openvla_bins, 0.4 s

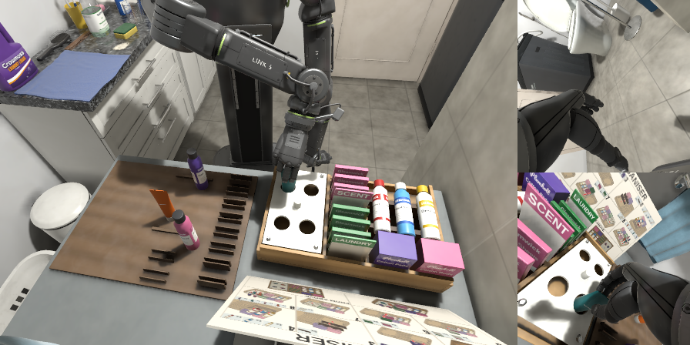R 73 0 672, -10 57 81, -27 77 -58, 20, tips 13 23 105, 20 55 105, 6 55 105, -9 34 52, -18 33 47. L 283 -41 1350, -13 19 97, -96 22 -17, 81, tips 13 10 103, 18 -89 104, 3 -90 105, -11 -90 102, -24 -88 86. Base. Camera 1428, -4 -63 -78

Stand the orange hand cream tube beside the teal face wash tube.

127 115 113 128 128 128 61 128 129 128 128 128 128 128 128 128 128 128 130 128 128 129 128 128 128 128 128 128 255 128 128 128 128 128 128 128 128 128 128 128 128 128 128 128 128 128 128
